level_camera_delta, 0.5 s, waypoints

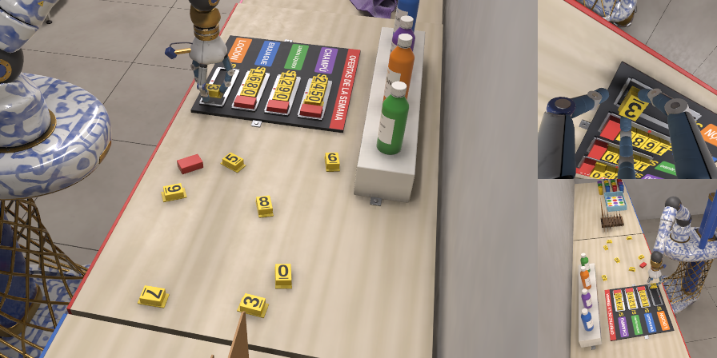R -148 886 1288, -1 100 0, 24 1 97, 47, tips 0 -38 146, 25 11 149, -26 12 149. Base. Camera 945, 0 68 73, 100 0 0

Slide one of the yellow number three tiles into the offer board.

R500509499500501500485t500501500i487498497m513498497 B500500500
